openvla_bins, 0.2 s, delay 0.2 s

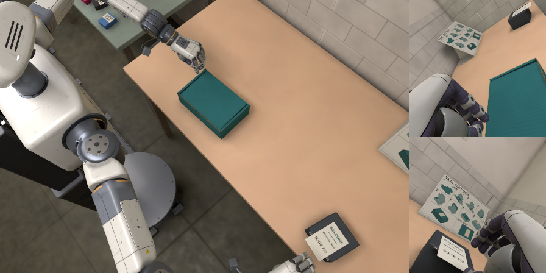R 285 372 913, 68 -8 72, 55 -59 -59, 30, tips 15 25 125, 21 69 125, 4 69 126, -13 70 122, -27 72 110. L -31 -255 1145, 35 49 80, -82 -27 51, 0, tips 10 -42 119, 21 -50 126, 2 -52 126, -13 -51 122, -27 -53 109. Camera 1933, -7 -38 -92

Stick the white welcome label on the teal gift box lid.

130 130 136 132 137 124 78 128 128 128 128 128 128 128 128 128 128 128 128 128 128 128 128 128 128 128 128 128 9 130 130 129 127 129 128 128 128 128 128 128 128 128 128 128
